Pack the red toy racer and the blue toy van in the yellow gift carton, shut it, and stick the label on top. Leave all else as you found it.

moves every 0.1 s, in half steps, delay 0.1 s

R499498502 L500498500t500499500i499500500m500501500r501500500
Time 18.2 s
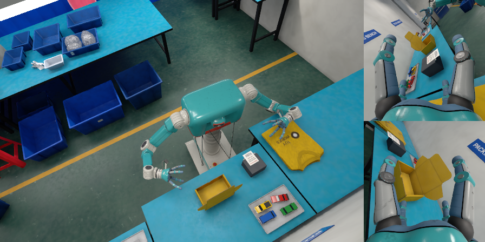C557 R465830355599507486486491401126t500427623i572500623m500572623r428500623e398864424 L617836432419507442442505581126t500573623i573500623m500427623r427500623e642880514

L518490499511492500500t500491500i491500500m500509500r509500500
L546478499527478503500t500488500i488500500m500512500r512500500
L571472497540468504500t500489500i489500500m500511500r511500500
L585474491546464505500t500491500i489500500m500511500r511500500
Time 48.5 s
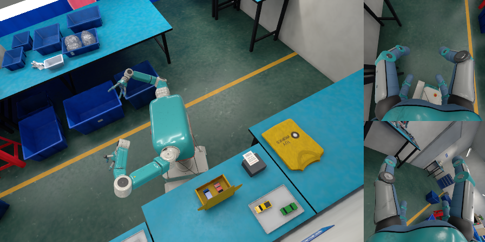C557 R326831533463507407407491536126t500427623i572500623m500572623r428500623e411863583 L342842384443576469419454537077t500545623i545500623m500455624r454500623e391788331

B533468523
B520468523
hold
hold
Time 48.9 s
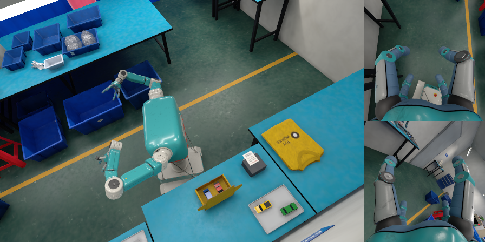C557 R315831530465507407407491535126t500427623i572500623m500572623r428500623e399863581 L333842381444577468418455535077t500545623i545500623m500455624r454500623e379788329

hold
hold
R502498501
L500498500
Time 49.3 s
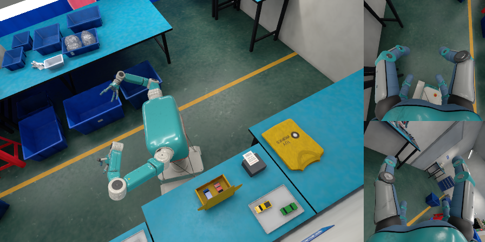C557 R313830528467507406406491532126t500427623i572500623m500572623r428500623e394863580 L335842379444576467417454533077t500545623i545500623m500455624r454500623e383788327

hold
hold
R502496501
R502498501 B500500500
B500500501
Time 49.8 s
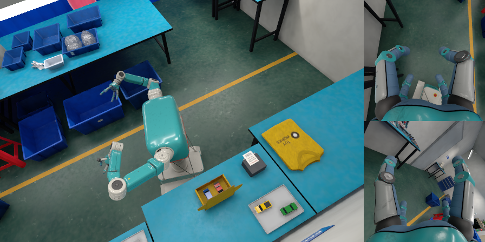C557 R313830528467507406406491532126t500427623i572500623m500572623r428500623e394863580 L335842379445576467417454533077t500545623i545500623m500455624r454500623e383788327

B503500508
B504500516
R497498497 B502500520
B501500523
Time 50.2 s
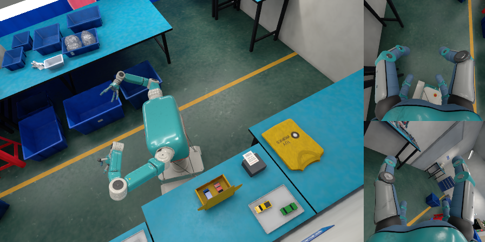C557 R312831526468507405405491531126t500427623i572500623m500572623r428500623e393864579 L336842377445576466417454532077t500545623i545500623m500455624r454500623e385788327

B501501526
L501498498 B501502531
B500503536
R501498498 B499504541
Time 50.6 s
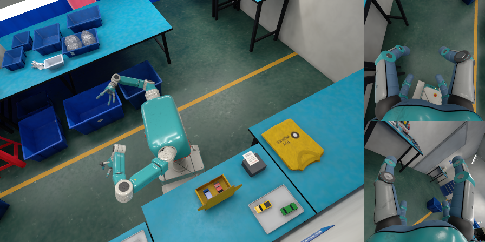C557 R307830517476507403403491524126t500427623i572500623m500572623r428500623e382864576 L342842371448576462415454526077t500545623i545500623m500455624r454500623e394788324

B499505545
B499506550
R498498499 L501498498 B499508556
B499509560
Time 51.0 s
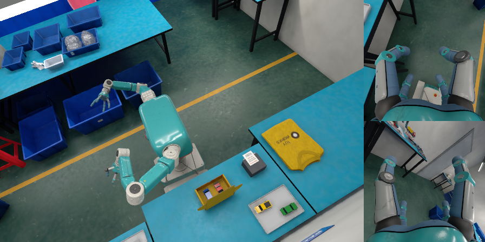C557 R299830501489507401401491511126t500427623i572500623m500572623r428500623e366864569 L353842360453576456412454514077t500545623i545500623m500455624r454500623e411788321

B499511563
R501498498 B498513566
B498514570
R500498500 B498517574
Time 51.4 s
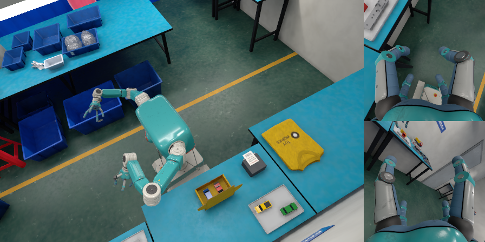C557 R291830476507507400401491493126t500427623i572500623m500572623r428500623e344864556 L370842348462576448411454498077t500545623i545500623m500455624r454500623e434788320

L501498498 B499519577
R500498500 B499521580
B499523581
B500525584
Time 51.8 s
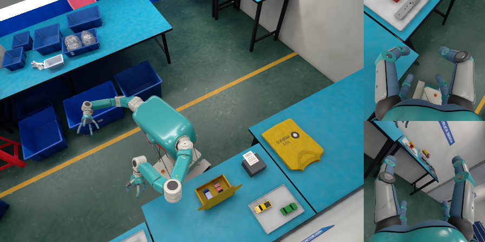C557 R288830446529507404405491471126t500427623i572500623m500572623r428500623e322864535 L393842338474576441414454479077t500545623i545500623m500455624r454500623e462788325

B502527590
R502498496 L502500496 B503529588
B503531580
B503534572
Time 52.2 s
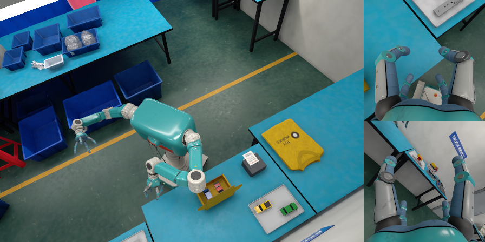C557 R294830407553507416416491446126t500427623i572500623m500572623r428500623e302864503 L424842332491576436423454456077t500545623i545500623m500455624r454500623e494788338

B502536572
B501538574
B501541577
B501543579
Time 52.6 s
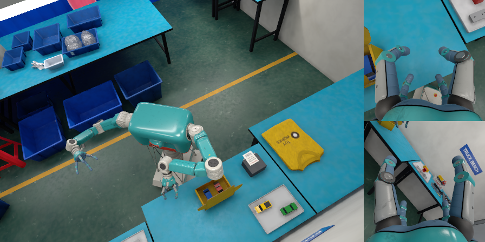C557 R306830375572507431431491428126t500427623i572500623m500572623r428500623e291864470 L450842333507576436435454439077t500545623i545500623m500455624r454500623e517788356

R503498497 B501545571
B501547564
B501550558
B500553556
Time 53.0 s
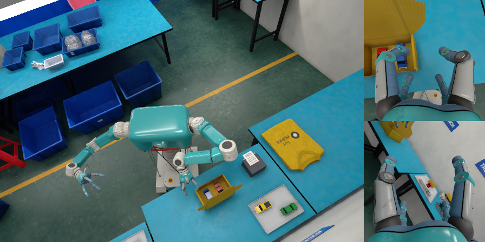C557 R329830342588507453454491412126t500427623i572500623m500572623r428500623e290864429 L480842341524576440454454424077t500545623i545500623m500455624r454500623e538788381

B499555555
B498557551
B498560547
R499498502 B498562546
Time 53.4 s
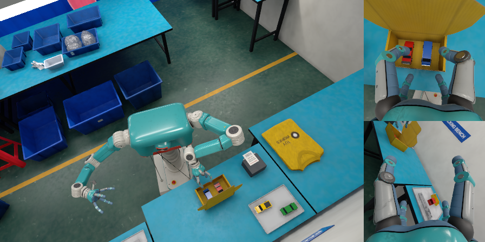C557 R354830320596507474474491404126t500427623i572500623m500572623r428500623e296864396 L501842352537576447473454415077t500545623i545500623m500455624r454500623e549788404

B498564543
B498566538
B497568533
B497570529
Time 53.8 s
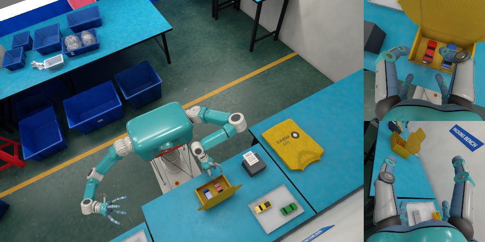C557 R379830306599507492493491401126t500427623i572500623m500572623r428500623e307864370 L517842365546576455489454412077t500545623i545500623m500455624r454500623e554788425

B496571528
B497573524
R495498502 B497574531
B497573546
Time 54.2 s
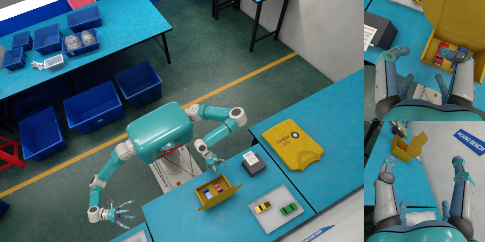C557 R390831301600507500501491400126t500427623i572500623m500572623r428500623e313864360 L523842371549577459496454411077t500545623i545500623m500455624r454500623e555788434

B499574551
R502498501 B501575548
B505575524
R496498498 B508576495
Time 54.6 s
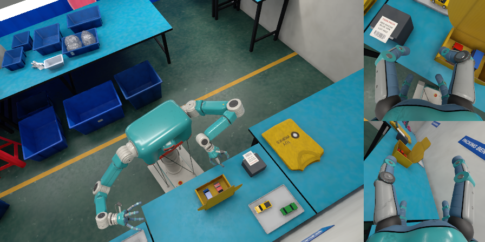C557 R409830298599507514514491401126t500427623i572500623m500572623r428500623e325864346 L531842386555576466508454411077t500545623i545500623m500455624r454500623e554788452

R491498500 B507577482
R496496505 L497496501
L496496500
hold
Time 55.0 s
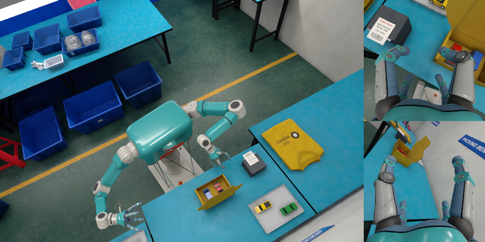C557 R402830299599507509509491401126t500427623i572500623m500572623r428500623e321864351 L529842380553576463504454411077t500545623i545500623m500455624r454500623e555788445

R506496501 L505500502
hold
hold
hold
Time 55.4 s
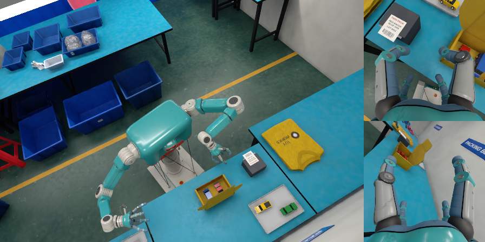C557 R414830297598507517517491402126t500427623i572500623m500572623r428500623e329864342 L534842389556576467511454412077t500545623i545500623m500455624r454500623e555788456

R491496505 L495494502
R495498502
R503498499t500501500i499500500m500499500r501500500 Lt500499500i499500500r501500500 B500500500
R515496500498500504500t500509500i491500500m500491500r509500500 L503494499508512497500t500495500i495500500m500505500r505500500
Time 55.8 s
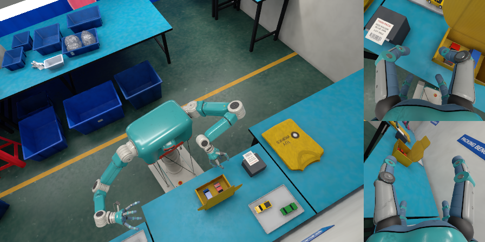C557 R402831300599507509510491401126t500427623i572500623m500572623r428500623e321864351 L529842381553576463504454411077t500545623i545500623m500455624r454500623e555788446

R526496505496498509500t500512500i488500500m500488500r512500500 L499484497519532491500
R540494504496500514500t500511500i489500500m500489500r511500500 L497480488529548489500r505500500
R561498501495500517500t500508499i490500499m500490499r510500499 L504484480531552490500t500496499i495500499m500505499r505500499
R571496503494498519500t500506500i490500500m500490500r511500500 L507480484531554490500t500491498i488500498m500512497r512500497
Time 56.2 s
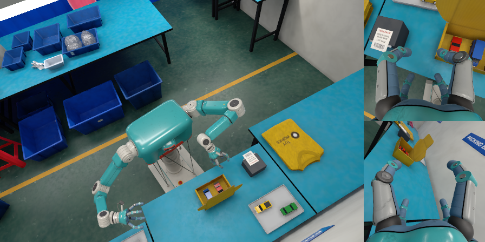C557 R408830300599513510511490401109t500438623i561500624m500561624r439500624e322861348 L529840380550578463483467407068t500541623i541500623m500459624r459500623e555787449

R577494503493496521500t500505500i489500500m500489500r511500500 L512478488530554491500t500499500i499500500m500501500r501500500
R582494501493494521500t500506500i488500500m500488500r512500500 L517482486527554492500t500502501i502500501
R581494499493494521500t500507500i489500500m500489500r511500500 L518484484525556493500m500494501e506496522
R579494500494496519500t500508500i490500500m500490500r510500500 L521482483524558495500
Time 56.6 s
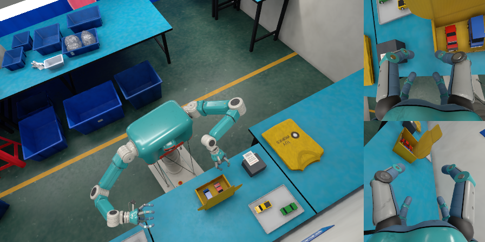C557 R425830300595529511515487402091t500445623i550500623m500550623r451500623e327851337 L532836375540584462445489418060t500537623i536500623m500464623r463500623e557786451

R579494504492496518500t500508500i495500500m500495500r505500500 L521482481521560496500t500501500
R578496502491496520500t500508500i496500500m500496500r503500500 L523486477518560499500i501500500r499500500
R576496501493496521500t500504500i499500500m500499500 L525488474515560500500
R575496503493496521500t500506499i486500497m500486497r514500497 L526488472512562499500
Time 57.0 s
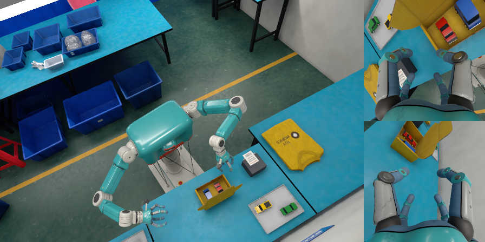C557 R442830299589544512520484403073t500455623i541500623m500541623r459500623e340842325 L536833370525589462414502449066t500540623i539500623m500460623r461500623e558787454

R575494503494498519500t500504500i499500500m500499500r501500500 L526488472507564499500
R575494503494498519500t500509499i488500498m500488498r512500498 L529490469504564500500
R573496504494496519500t500501500i506500501m500506501r494500501 L530492467502562501500
R568496504492496518500 L531494465497562503500
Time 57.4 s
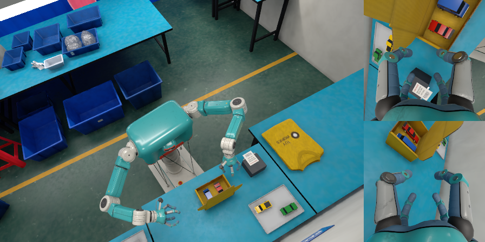C557 R459830299581557511525483405060t500461623i535500623m500535623r465500623e357835317 L542832363507592460400505493066t500540623i539500623m500460623r461500623e560791453

R566498505493498516500i507500501m500507501r493500501 L533496464494564504500
R562498508494498515500 L536498463490564502500e500528471
R558500508495498515500 L536498459484562502500e497528468
R555500509495498515500 L536498457479560502500
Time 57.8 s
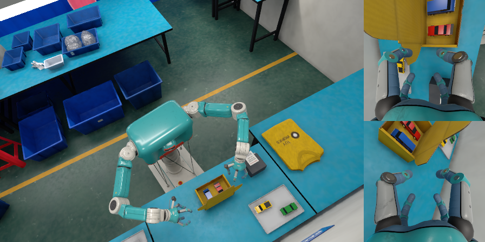C557 R474831300572568510530483406065t500461623i539500623m500539623r461500623e374829314 L549831355485590459408503539066t500540623i539500623m500460623r461500623e560797448

R553500513494498513500 L537502455477558503500
R547502512495498511500 L537502455475554502500
R542502510495498511500 L537502455475550502500
R529500508497498507500 L525502467480536500500
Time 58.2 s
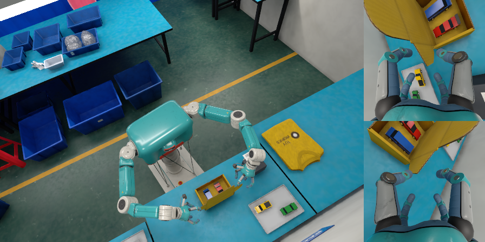C557 R485832302565576509533483407065t500461623i539500623m500539623r461500623e388824314 L557832345464582456433510573066t500540623i539500623m500460623r461500623e557805437

R513498506 L510500487489516500500
R501496503
L501496503
hold
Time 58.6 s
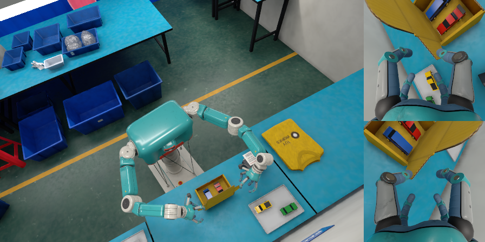C557 R489832303562578509535483408065t500461623i539500623m500539623r461500623e393822315 L560832341456578455446517582066t500540623i539500623m500460623r461500623e553807429

L500498500
hold
hold
hold
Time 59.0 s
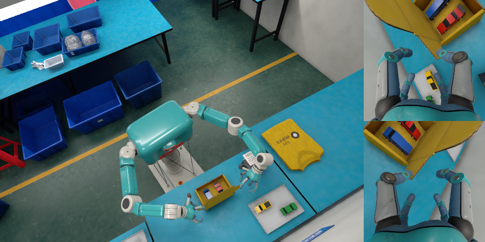C557 R489832303562578509535483408065t500461623i539500623m500539623r461500623e393822315 L560833341457578455445517582066t500540623i539500623m500460623r461500623e553807429

R499494502
hold
hold
hold
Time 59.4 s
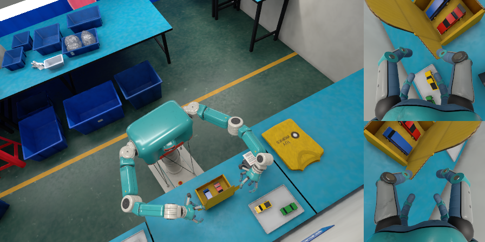C557 R489832303562578509534483408065t500461623i539500623m500539623r461500623e393822315 L560833341457578455445517582066t500540623i539500623m500460623r461500623e553807429

R519504511499512508500 L480504487506486496500
R542512519498526514500 L461512474510474491500
R549512522499532513500 L459512473510468491500
R541512516502536510500 L467510477509464495500
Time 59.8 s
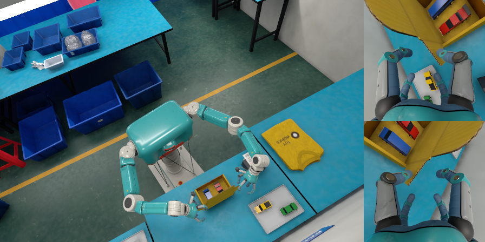C557 R494833305558581503527484405065t500461623i539500623m500539623r461500623e398820317 L556834338464581454438516577066t500540623i539500623m500460623r461500623e553807429

R524506510507540505500 L478504486507460503500
R506500507513542501500 L490500498509456510500
R493496506519544495500 L500498509510456517500
R487496505525542493500e487502494 L503496512509458524500
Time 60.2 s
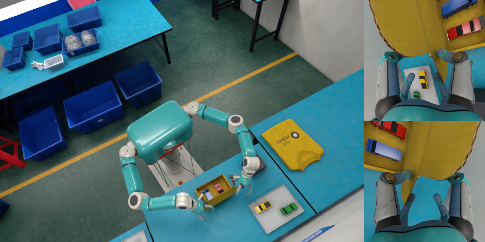C557 R500836306553584491498490400065t500460623i539500623m500539623r460500623e405819319 L552836334477584451418510556067t500540623i539500623m500460623r460500623e554805431

R485498504527542492500 L502496514508458526500
R484498506527542492500 L502498516509458528500
R484498511527542492500t500501500 L499498517509458528500t500498499
R488498512528542491500 L497500516508458527500
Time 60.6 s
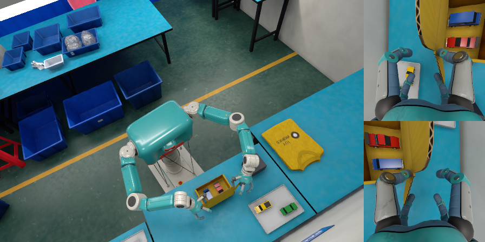C557 R497836307555583490467510406067t500459623i539500623m500539623r460500623e401820318 L553836337477583449404490528068t500541623i539500623m500460623r460500623e556804435

R490500513528542491500 L496500518508458527500
R490500513528542491500t500502501 L493502516509458528500t500498500
R492502514528542491500 L492502514509458530500e508492521
R494502515527542488500t500502500 L493502512507460529500
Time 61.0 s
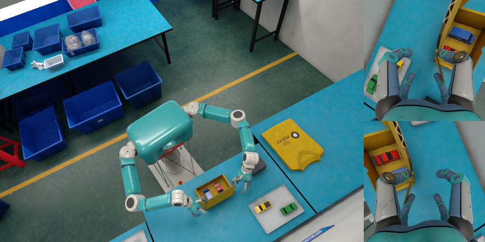C557 R494836310557582490442531425066t500460623i539500623m500539623r461500623e398824317 L553837340475581447405469496066t500540623i539500623m500460623r460500623e558804440

R495502515528540486500 L490502513507460529500
R499504517528538486500 L484504511504462530500
R513502519518526484500 L476502500496474524500
R524500526506512481500t500499500r498500500 L467500494488488517500
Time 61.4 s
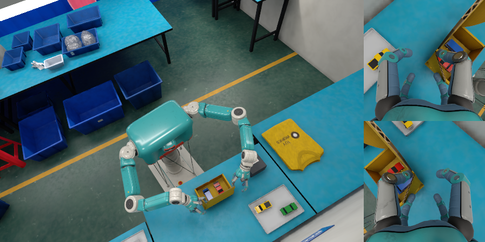C557 R494838312562578489428550453064t500462623i539500623m500539623r462500623e396829317 L550838342474578443420450468065t500539623i539500623m500460623r461500623e560803445

R521498527489490486500e502508501 L467500496483510499500t500501500
R512498527473474492500 L470498504478526481500r499500500
R506498527467466496500t500499500r497500500 L474498510476532474500
R503500528464466497500 L475500513477534472500
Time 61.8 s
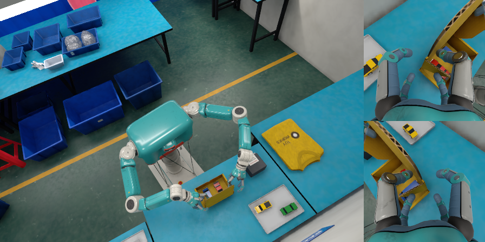C557 R498838317570571487435554446065t500461623i539500623m500539623r461500623e396831317 L544839342470571436419446478066t500539623i539500623m500460623r461500623e562806448

R500502529463466499500 L476502516478534471500r498500500
R498504530463468499500 L477504518477534468500
R497506531463468499500 L478506521476532470500
R495510531461468498500 L478508521478532471500
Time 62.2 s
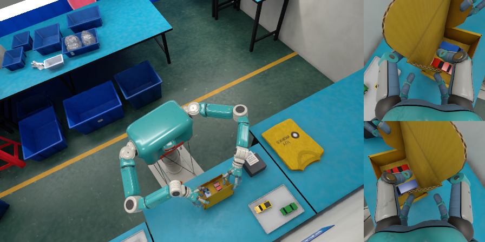C557 R499839323573566486453535419065t500461623i539500623m500539623r459500623e394831316 L539839345469566432407465509066t500540623i539500623m500460623r460500623e564809453

R497512531461468500500 L476512520479532469500
R496512533461468500500r502500500 L474514519477532468500
R496516533462468503500 L475516522480532467500r502500500e505510519
R494522533462468503500r504500500e490496498 L477522523481532468500r503500500e505508519
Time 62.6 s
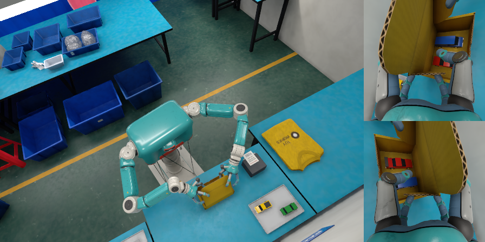C557 R498842330577562486475509404065t500461623i540500623m500539623r457500623e392832316 L534842349467562429407491535066t500540623i540500623m500460623r458500623e565812458

R493526532463468505500e493490497 L479528523482532466500
R493532532462468507500r504500500 L479532523485532465500r504500500
R492540529464470512500r504500500 L479540523490530463500
R491542525467474516500r505500500 L482542521494526464500r504500500
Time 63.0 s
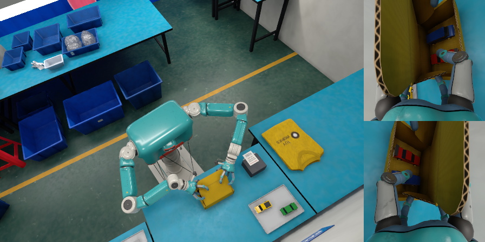C557 R497848336578562487499480402065t500461623i540500623m500539623r458500623e390831315 L529848354466561429420520556066t500540623i540500623m500460623r458500623e566814462

R495526517480484511500 L490528513497516477500
R499508506 L495510502501504494500r505500500
R501486492512508497500 L504486495505490513500i498500500
R499468482527520492500i498500500r505500499 L516470489510480526500i497500500
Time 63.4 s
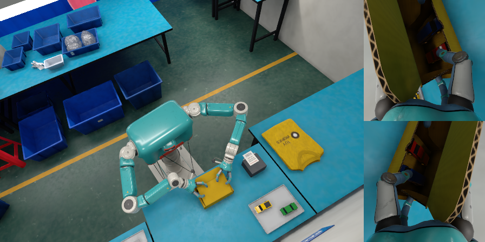C557 R495854339575564486513465407065t500461623i541500623m500539623r459500623e391830315 L528854357467564430432535564066t500540623i542500623m500460623r459500623e566816463

R495462472534526493500 L525462487515476531500r504500500
R490464469533526495500 L528462491515474531500i497500500
R485466469530524496500r502500500 L533466495512476527500
R481466470526520496500r501500500 L538468499510480522500i499500500r501500500
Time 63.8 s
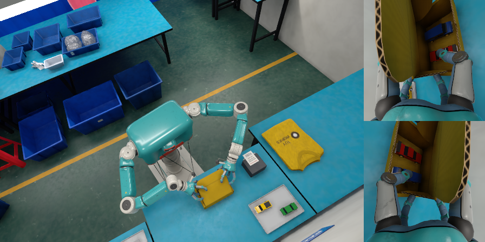C557 R494847334577563488496486401065t500461623i540500623m500539623r463500623e388831315 L533848355465563431417513554066t500540623i540500623m500460623r462500623e566814463

R466470472514512498500r499500500 L543468510507488514500r499500500
R455472474r497500501e450480493 L547470523i501500500r498500500
R450472476 L547472527r497500500
R453472477 L543474526
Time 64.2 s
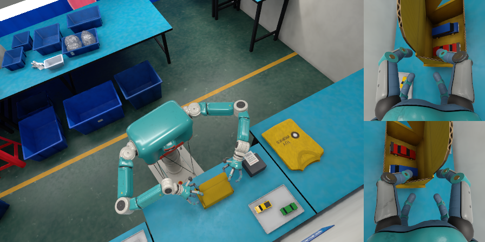C557 R487841328577563488486499401065t500461623i539500623m500539623r463500623e380828314 L542841357465563431411501546066t500540623i539500623m500460623r462500623e566813466

R471484487r499500500 L528482517e499490513
hold
hold
hold
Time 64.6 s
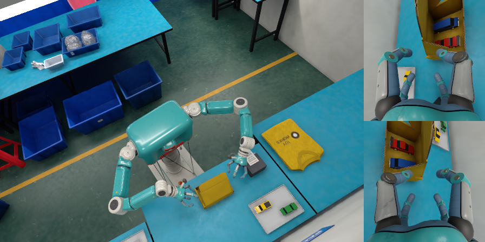C557 R481837325577563488486498401065t500461623i539500623m500539623r461500623e373826314 L548838360465563431411501546066t500540623i540500623m500460623r460500623e567811469

hold
hold
hold
L497498501
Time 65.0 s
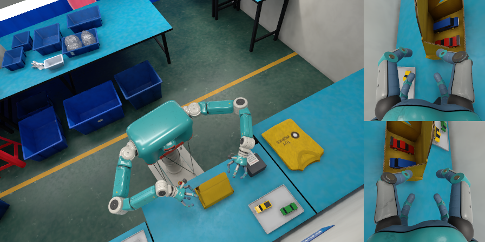C557 R481838325577563488486498401065t500461623i539500623m500539623r461500623e373826314 L548838360465563431411501546066t500540623i540500623m500460623r460500623e567811469

hold
hold
hold
R501496478519516502500t500492500i508500500m500508500r492500500 L499474502514490513500t500492500i492500500m500508500r509500500
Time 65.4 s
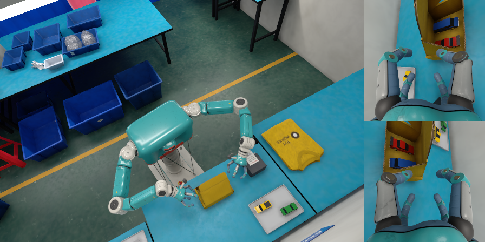C557 R481838325577563488486498401065t500461623i539500623m500539623r461500623e373826314 L548838360465563431411501546066t500540623i540500623m500460623r460500623e567811469

R505496454540530503500t500483500i517500500m500517500r483500500 L499452502528480526500t500488500i488500500m500512500r512500500
R507498444549536502500t500476500i524500500m500524500r476500500 L498442499534476532500t500488500i488500500m500512500r512500500
R509500445551538503500t500479500i522500500m500522500r478500500 L498442499536476533500t500488500i488500500m500512500r512500500
R515500450550540505500i515500499m500515499r485500499 L495444498536478533500t500488500i488500500m500512500r513500500
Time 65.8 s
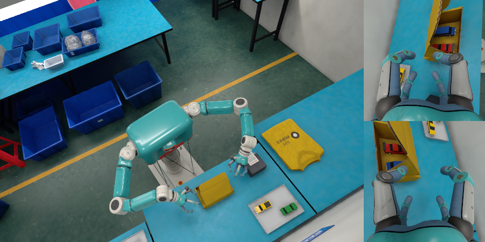C557 R482838316574566491469522408094t500446624i553500624m500553624r447500624e375827314 L548831360462568437408480534047t500530623i531500623m500469623r470500623e566806465

R523502453551540503500 L489450495535478531500t500498499i497500499m500503499r503500499
R534508463551540503500 L480456491531478529500t500494497i490500496m500510496r510500496
R545512472551538503500t500499500 L471462487530480526500t500499500i497500500m500503500r502500500
R560518483550538505500 L458474481528482526500t500494499i492500498m500508498r509500498
